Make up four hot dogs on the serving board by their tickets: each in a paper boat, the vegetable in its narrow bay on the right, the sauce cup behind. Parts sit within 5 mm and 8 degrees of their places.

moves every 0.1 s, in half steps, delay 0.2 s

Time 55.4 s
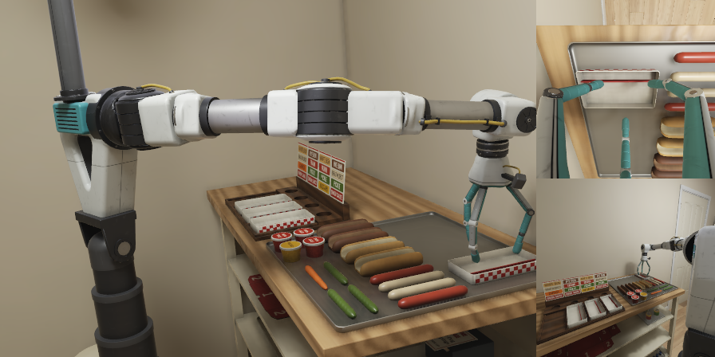C513 R603605521498600507403496525096t500446699i547527699m453527700e519521489

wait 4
R493496502
hold
hold
hold
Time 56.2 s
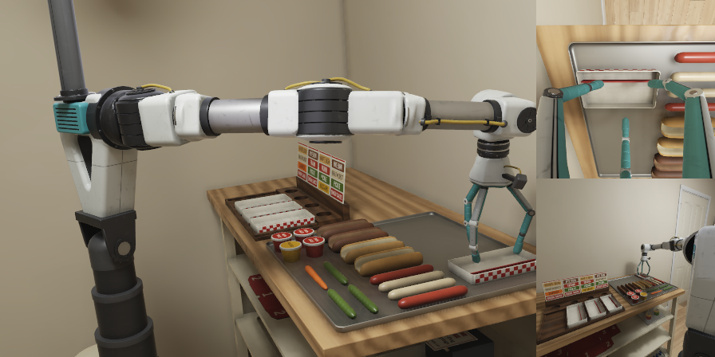C513 R603605522498600507403496525096t500446699i547527699m453527700e519521489

R496508499
R499520497
R499532497
R498534499
R498532499
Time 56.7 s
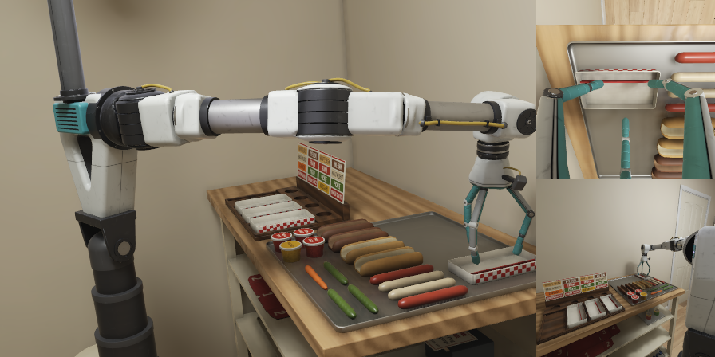C513 R604607521498600507403496525096t500446699i547527699m453527700e519522490

R496524500
R496514500
hold
hold
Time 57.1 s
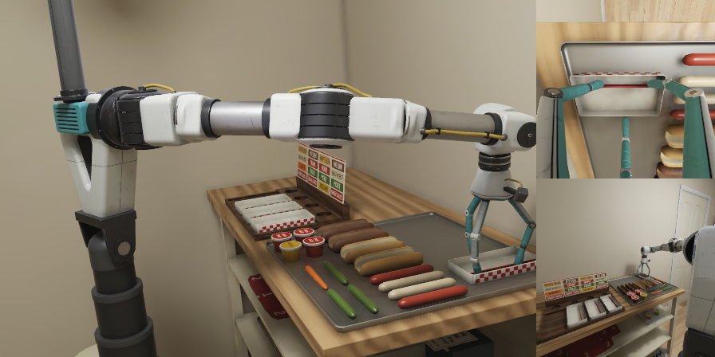C513 R604613521498600507403496525096t500446699i547527699m453527700e520524491

hold
Rt500503500i497498500m502499500
Rt500505500i495497500m504498500
Rt500505500m504498500
Rm504498500
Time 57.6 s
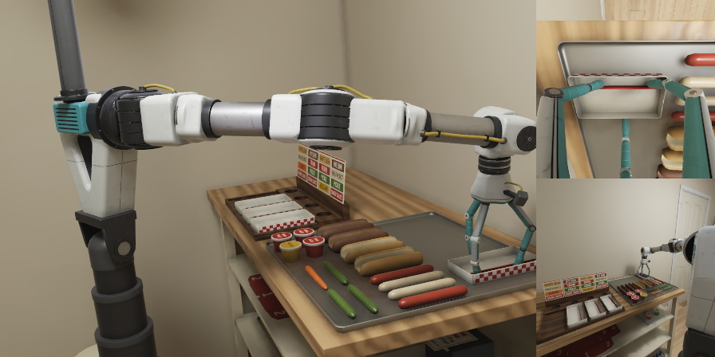C513 R604614521498600507403496525091t500449699i545526699m454526700e520524491

Rt500504500i495497500m505497500
Rt500507499i491495499m510494499
hold
R496486500t500508500i491497500m512492499
R496474500t500504500i494500500m509494499
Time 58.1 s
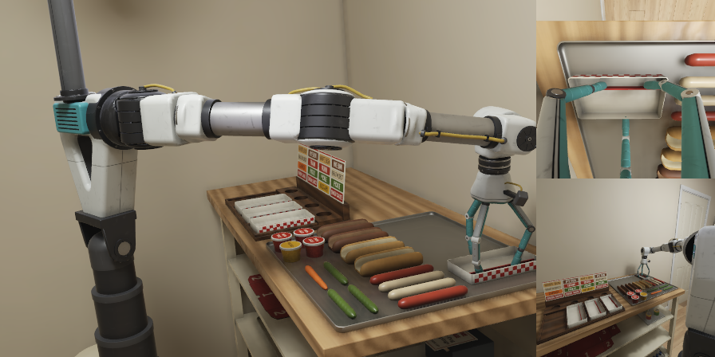C513 R604614521498600507403496525082t500454699i540521699m456526700e520524491

R496456500t500502500i496502500m507495499
R494444500t500501500i498503500m505496500
R494438500t500501500i499503500
R494438500t500500501i500501500m504498500
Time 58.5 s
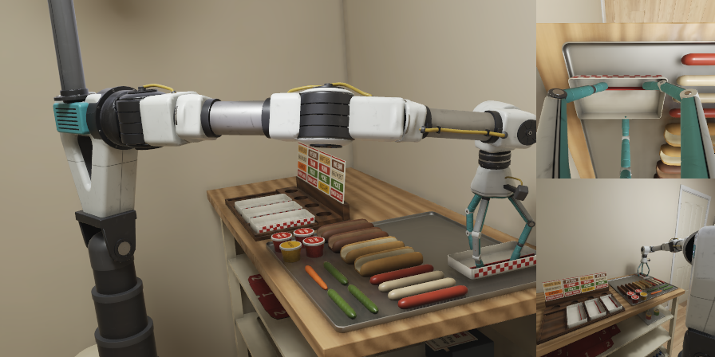C513 R604609521498600507403496525081t500455699i539522699m456525699e519523490

R495454502
Rm504498500
Ri500501500
Rt500500499m503498500
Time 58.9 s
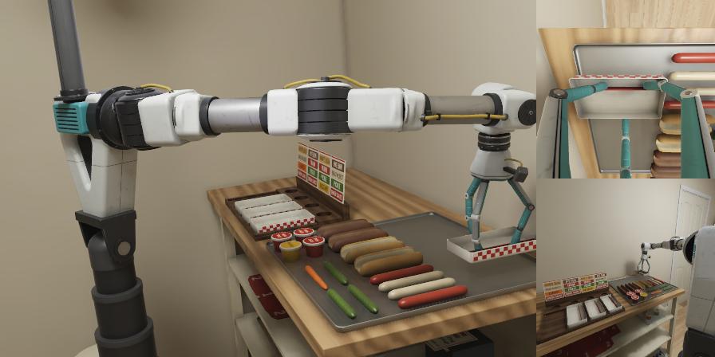C513 R604601521498600507403496525082t500454700i539522699m456526700e519520489

hold
hold
R484482509
R469468520
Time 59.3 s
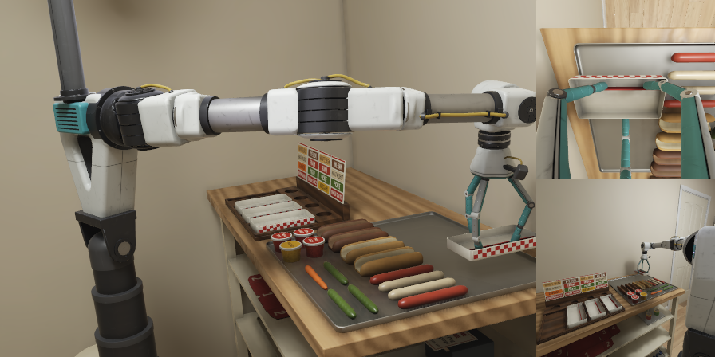C513 R604601521498600507403496525083t500454699i540522699m456526700e519520489

R444462541t500499500
R422468558e480490458
R402482576i500502500e478494455
R392490587m502498500e478496462
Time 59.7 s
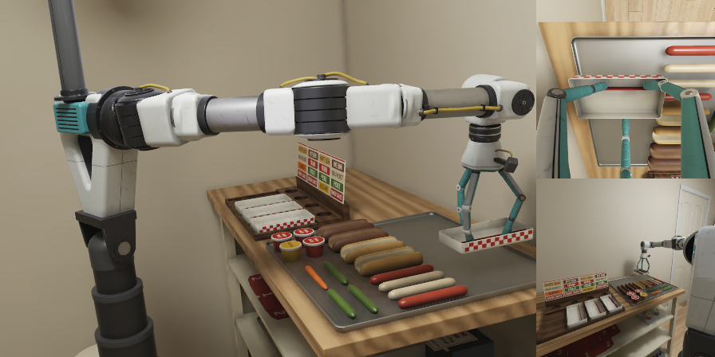C513 R598596527498600507403497525083t500453699i540522699m455526700e516519484

R386496591i500501500m503499500
R383496594
R381498594i500501500
R381498594
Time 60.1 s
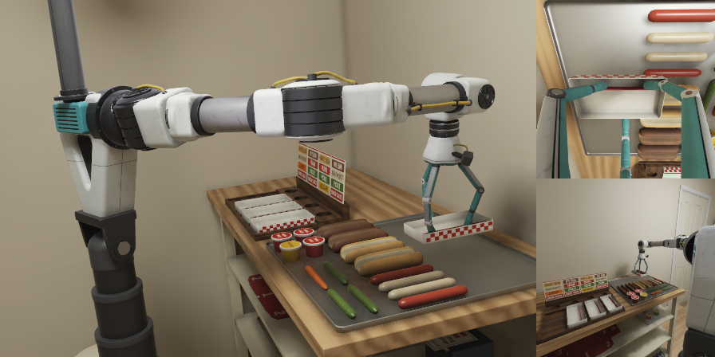C513 R580596541499600507403497525084t500453699i540522699m456526700e513518478

R382500592m502498500
R383500593500500500500
R383498593
R383498594t500501500m503498500
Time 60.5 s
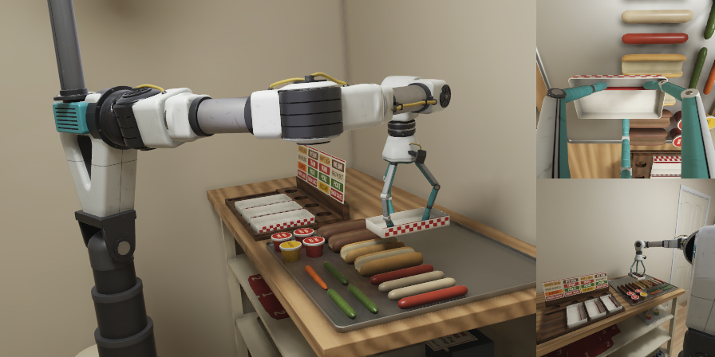C513 R562596556499600507403497525084t500453699i540522699m455526700e513519477

R383498594i499501500
R385498595m504498500
R388498598499500502500
R391500600m503498500
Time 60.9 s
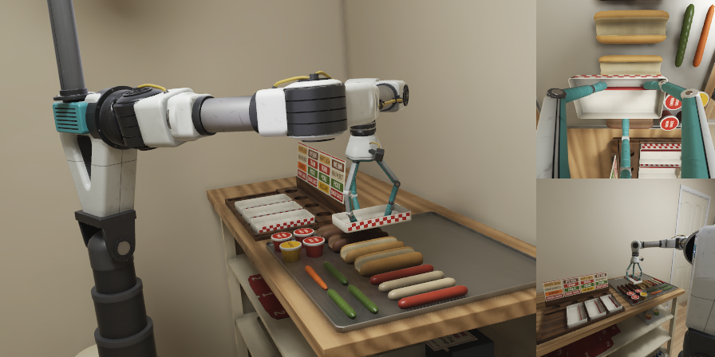C513 R544596571499600507403498525084t500453699i540522699m455526700e516518483

R394500605
R399500609500500500500
R402498612
R406500616
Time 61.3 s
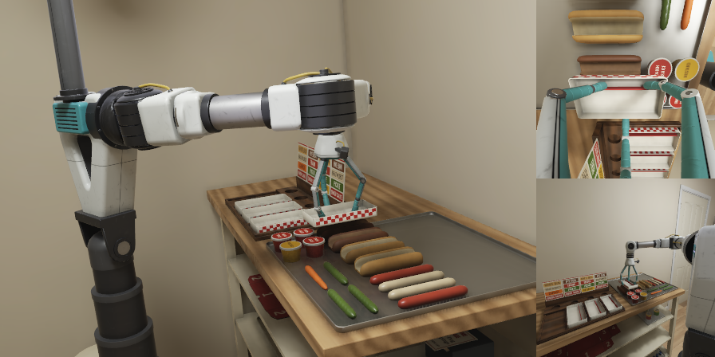C513 R527596588499600506403497525084t500453699i540522699m455526700e522517496

R412500618
R417498622
R424498625500500500500
R427500629
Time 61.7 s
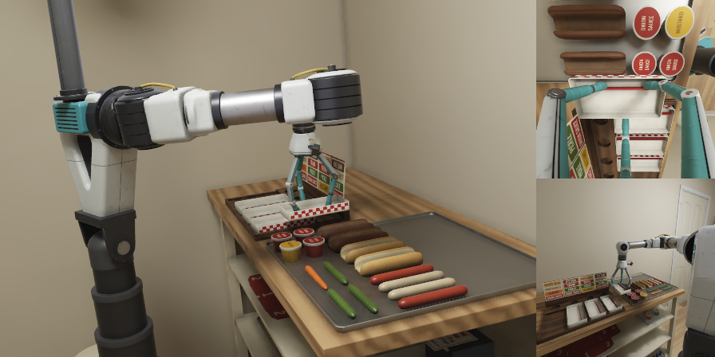C513 R513597607499600506403498525084t500453699i540522699m455526700e527517516

R433500631
R434500633
R438498635
R438500635501498498500e467448644
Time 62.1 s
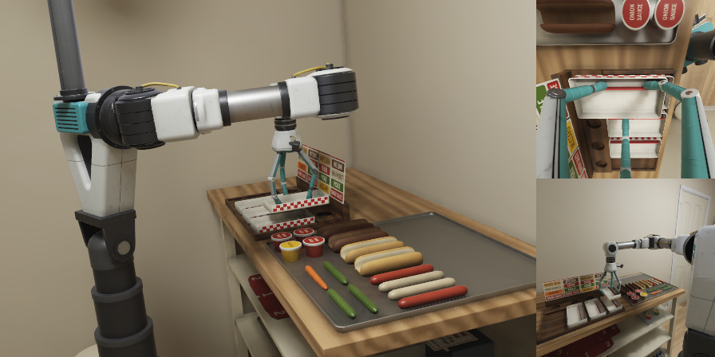C513 R502597628499600505403498525084t500453699i540522699m455526700e527517540

R438500635
R441498634501500498500
R439498633
R441500634
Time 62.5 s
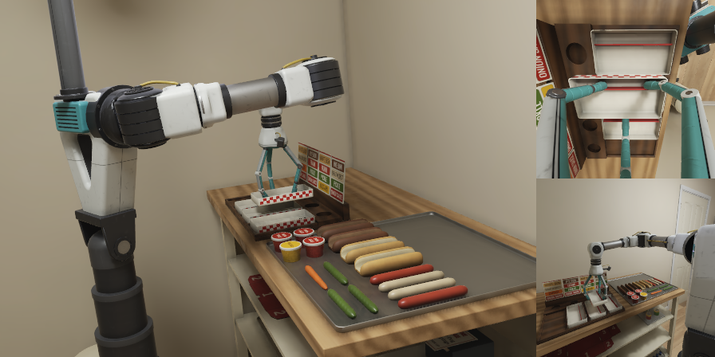C513 R493597651499600504403498524084t500453699i540522699m455526700e521511564

R441500634
R438500635501500498500
R439500633
R439502631
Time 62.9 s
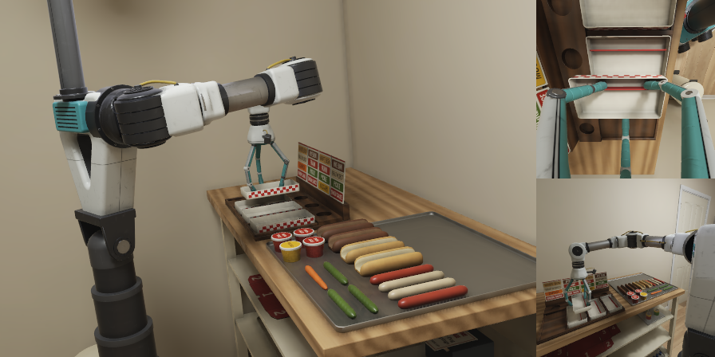C513 R484598672499600504403498525084t500453699i540522699m455526700e510513585

R444510618
R451518601
R466524573
R478528545m503499500
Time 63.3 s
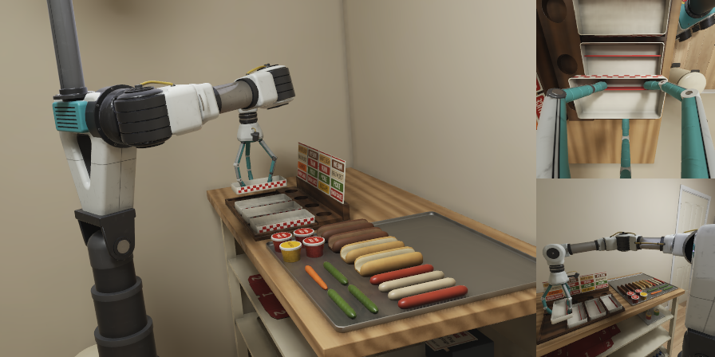C513 R475599692499600503403499525084t500453699i540522699m455526700e494517603

R489522524
R494516511
hold
R496504500
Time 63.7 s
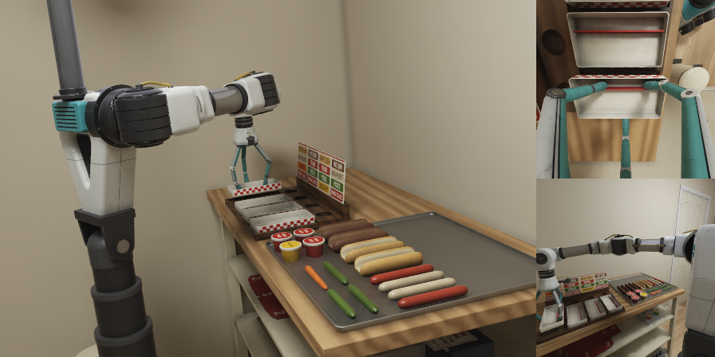C513 R472603699500600504403499525084t500453699i540523699m456526700e488520608

hold
hold
hold
hold
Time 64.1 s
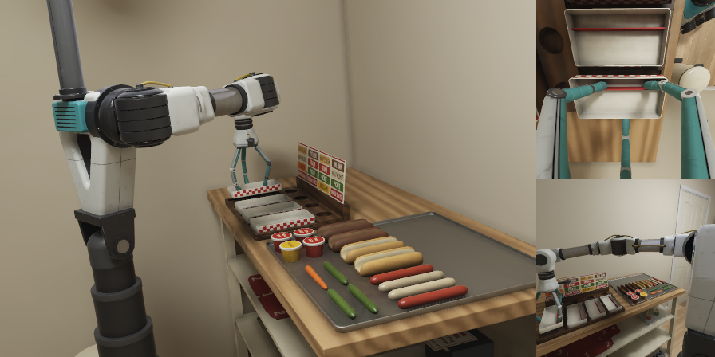C513 R472604699500600504403499525084t500453699i540523699m456526700e488520608

Rm502498499
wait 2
Rm503498500
hold
R498500499
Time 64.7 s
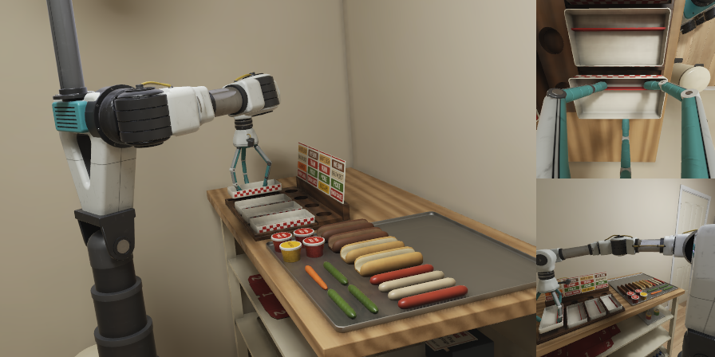C513 R472604699500600504403499525084t500453699i540523699m455526699e488520608

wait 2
R498510499
R498520499499500502500
R498530499
R498530499
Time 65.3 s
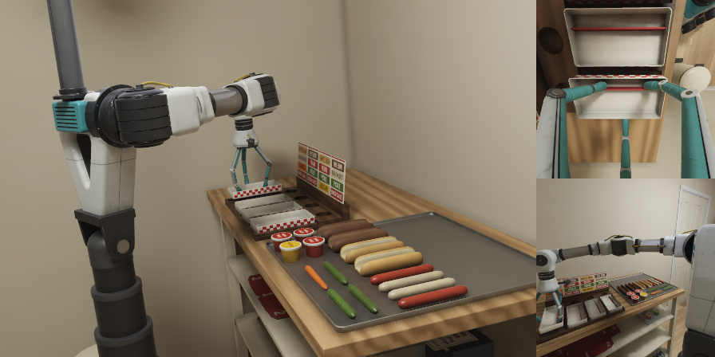C513 R472606699500600504403499525084t500453699i540523699m455526699e488521608

R496528499
R496522499
R496514499
hold
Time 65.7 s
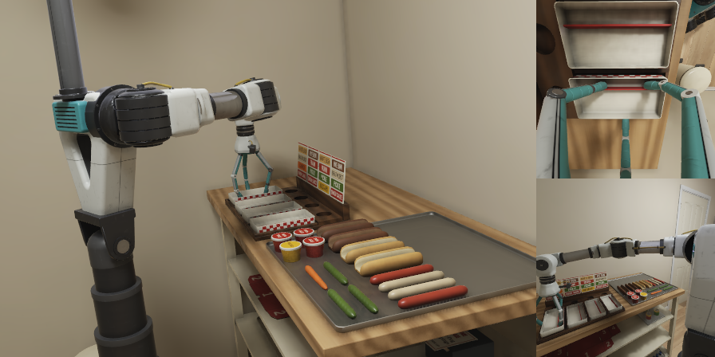C513 R472611698499600504403498525084t500453699i540523699m455526699e487524608

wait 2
Ri500501500m501499500
Ri500499500m500500501
Rt500499500i501501500m499501500
Rt500498500i502501500m499501500
Rt500497500i503502500m498501499
Rt500496500i503502500m497501500
Rt500494500i505503500m497502500
Ri504503500m499501500
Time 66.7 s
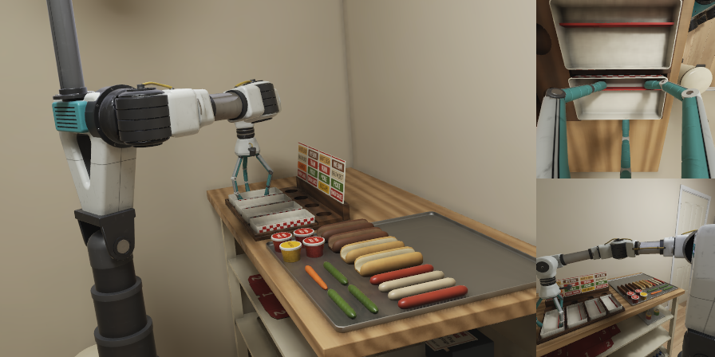C513 R472612698499600504403498525089t500451699i543524699m453527699e487525608

Rm501499500
hold
R498490499
R498474499m501500500
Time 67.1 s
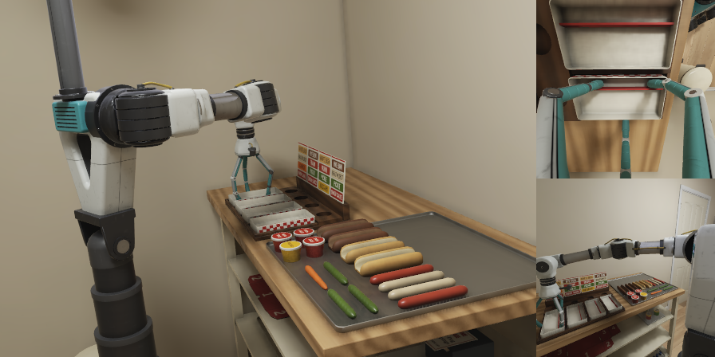C513 R472612698499600504403498525096t500446699i547527699m452527699e487525608

R500454496
R502438488
R509434478500492500500
R515442467498480499500
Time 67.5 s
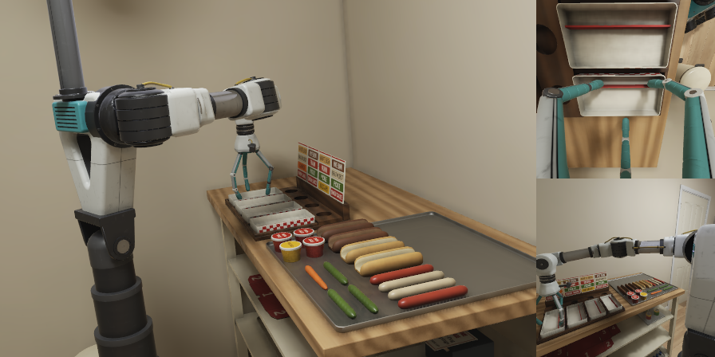C513 R472606698499600504403498525096t500446699i547527699m453527699e488522607

R519456460498468499500
R521466457496460499500
R520472454496456499500
R520476454494456498500
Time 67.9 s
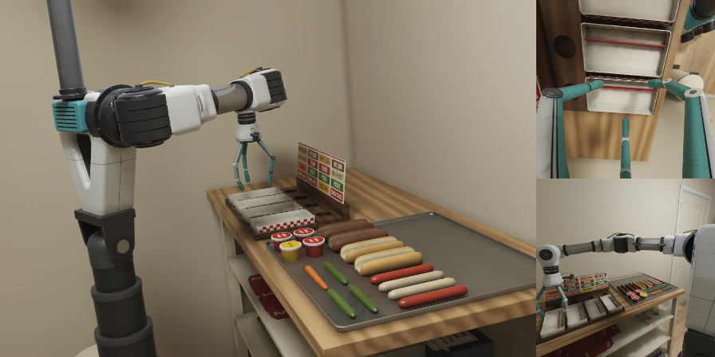C513 R476598692499600503401498511096t500446699i547527699m453527699e494517602

R520478452494456498500
R522478453497456497500
R522482455497462497500
R518486460498472499500
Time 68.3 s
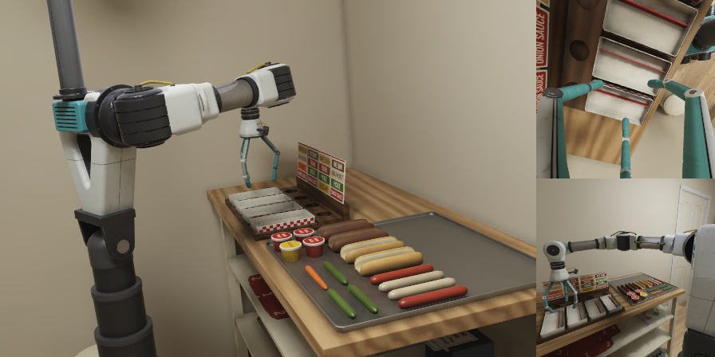C513 R479595685499600501401500486096t500446699i547527699m453527699e500514597

R512492468498484499500
R508496479
R505496487498496499500
hold
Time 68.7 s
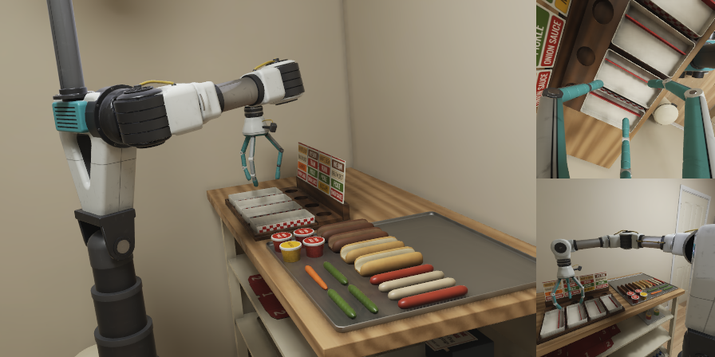C513 R482593679500600500404500474096t500446699i547527699m453527699e504513592

hold
hold
hold
hold
R499490485t500506500i495497500m505497500
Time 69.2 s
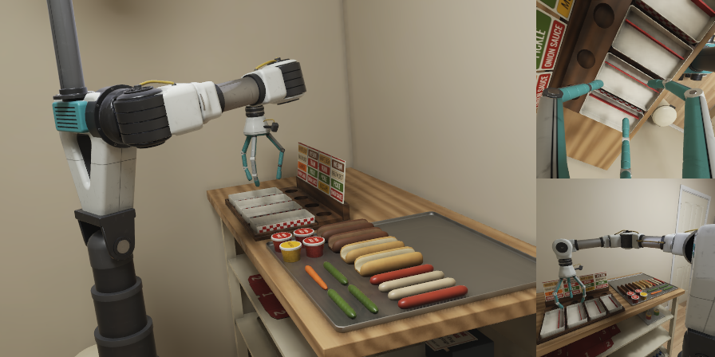C513 R483593678500600500404500473096t500446699i547527699m453527699e505513592

R502482467500498500500t500512500i490495500m510494500
R509480437500492500500t500512500i489494500m511494500
R514486413500484500500t500512500i489494500m510494500e553482428
R518496396500472500500t500512500i490494500m510494500
R519502388500462500500t500512500i490494500m510494500
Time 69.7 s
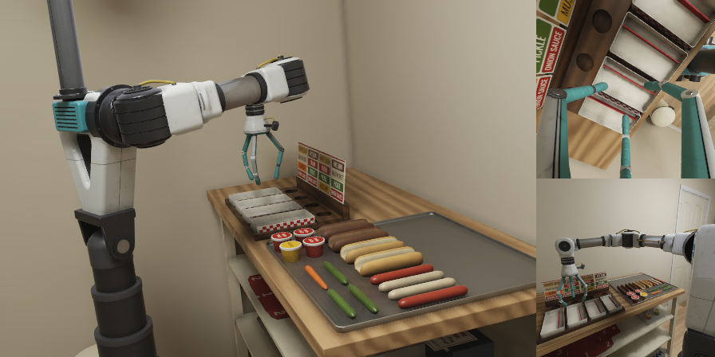C513 R484591672500600500404500471072t500458699i537521699m463522699e510511585

R517504389500456500500t500512500i490494500m510494500
R515504394500452500500t500501500i498499500m501499500
R515506399497450501500t500505499i493496498m507496498
R514506401497450501500t500502500i498499500m502499500
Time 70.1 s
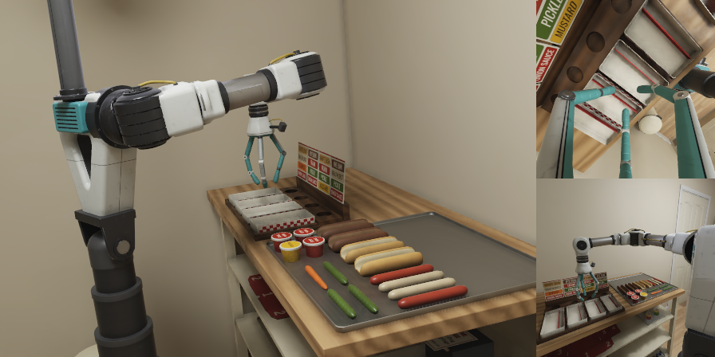C513 R488591655500600501412501452042t500474699i524514699m475514699e519509569

R516506401497450501500t500504501i497498501m503498501
R516506401498450499500t500500501i500500501m500500501
R516506401498450499500t500505498i493496498m507496498
R514506401498450499500t500502499i498499499m502499499
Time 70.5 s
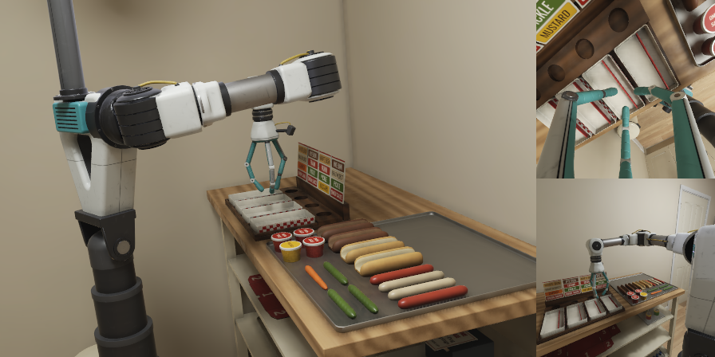C513 R491593638500600500429500429037t500476700i521512700m478513700e524510554

R514506401498450499500t500499501i501500501m500500501
R516506401500450500500
R516506401500450500500
R516506401500450500500
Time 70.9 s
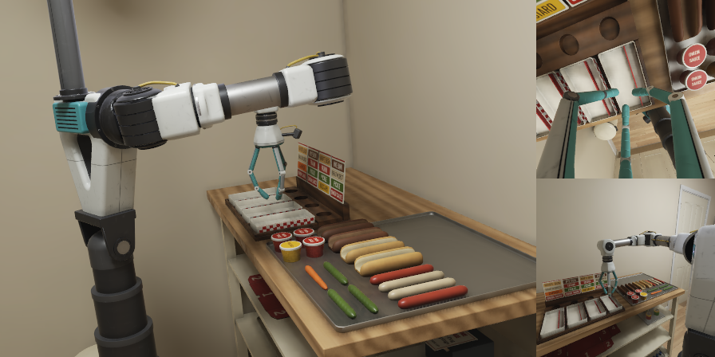C513 R494594622500600500452500412033t500477700i520511699m480512699e527512538

R516506401498450499500
R516506401498450499500
R514506401498450499500e489506389
R515506399498450499500e484506385
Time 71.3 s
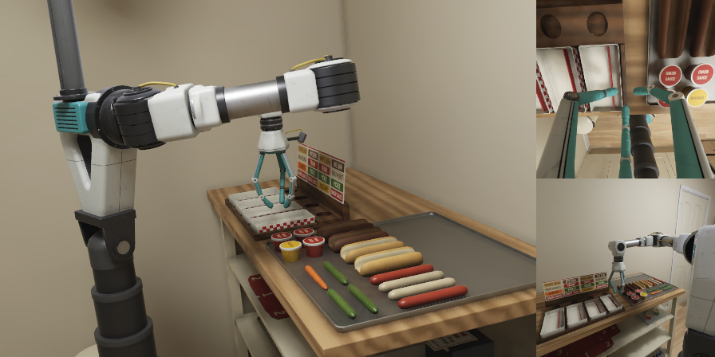C513 R497595606500600501478501402035t500476700i521511700m479512700e527514521

R514506401498450499500e478508384
R516508401497450501500e471514384
R516506401497450501500e466516380
R516506401500450500500e456518380
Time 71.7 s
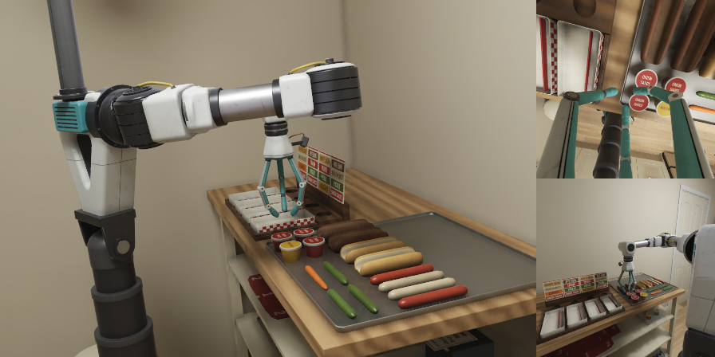C513 R500597590500600500506500400035t500476700i521511700m479512700e524515503

R514506401500448500500
R514506401500448500500
R516506401498450499500
R516506401498450499500
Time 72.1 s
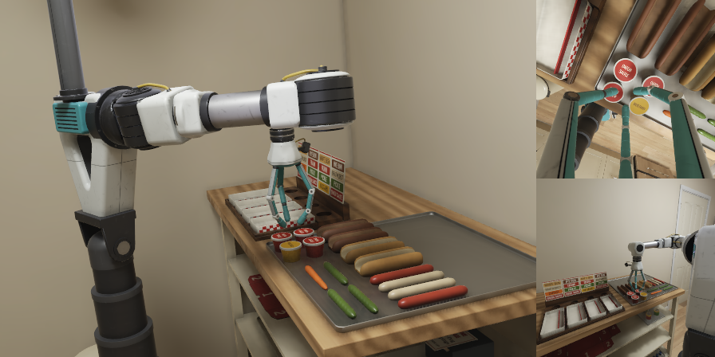C513 R503598574500600501534501406035t500476700i521511700m479512700e517518484

R516506395498450499500
R517508389498452499500
R519512388498462499500
R516516397500472500500
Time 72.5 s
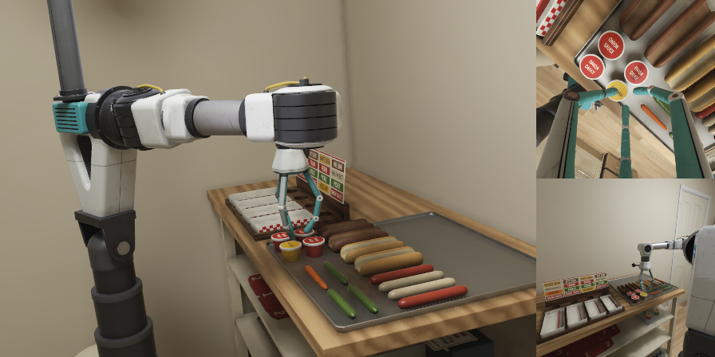C513 R506600557500600500559500419035t500476700i521511700m479512700e504521466

R514520420500484500500e416518427
R508522445e439518451
R503518469498496499500
R499512485
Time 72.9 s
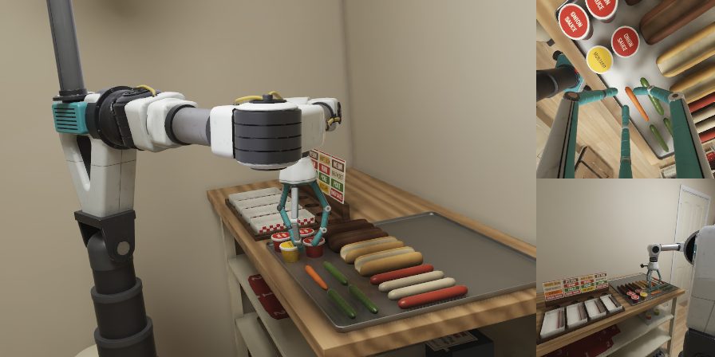C513 R509602541500600501570501429035t500476700i521511700m479512700e491524454

R498504493
hold
hold
hold
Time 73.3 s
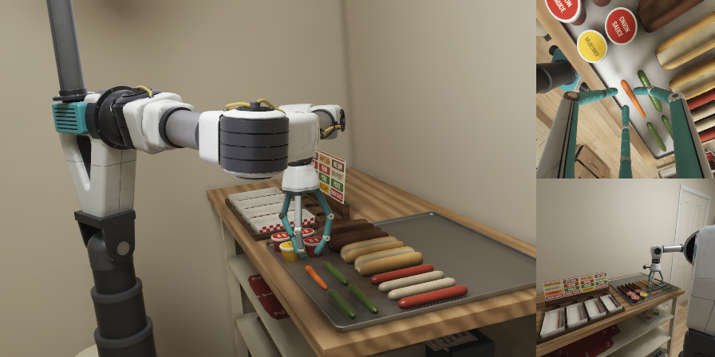C513 R509605538500600500571500430035t500476700i521511700m479512700e489525452

hold
R497498501
hold
hold
R497498501
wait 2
R500514500
R501528498
R499542497
